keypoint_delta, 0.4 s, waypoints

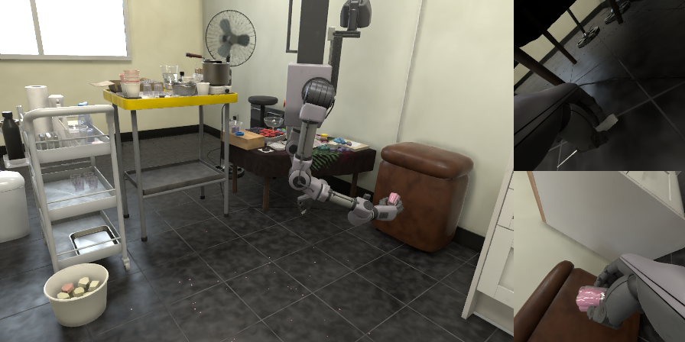R 660 656 1453, 51 -10 85, 86 7 -51, 32, tips 15 23 124, 23 71 125, 5 71 125, -12 43 55, -28 40 51. L 334 953 1920, -1 100 -2, 71 -1 -70, 14, tips 13 -32 124, 22 -62 125, 5 -59 124, -12 -42 58, -27 -39 53. Base. Camera 1009, 1 34 94, 100 -4 0

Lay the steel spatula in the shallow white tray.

R501501498512499493485496510t503527492i500486496m499487495r500500500l500500500 L511461441475498498497498482t500495499i500502500m500503499r500501503l500501502 B500500500
